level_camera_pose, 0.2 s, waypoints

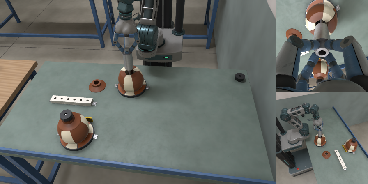R -114 653 888, -9 99 -14, 11 -13 -99, 25, tips 0 -21 157, 22 0 157, 0 22 157, -22 0 157. Base. Camera 1785, -6 74 67, 100 9 0
R472663472491599486511487401025t500500500i500500500m500500500r500500500 B500500500

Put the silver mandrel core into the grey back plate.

R471664472491599486511487401010t500521488i465502477m500463475r535502477
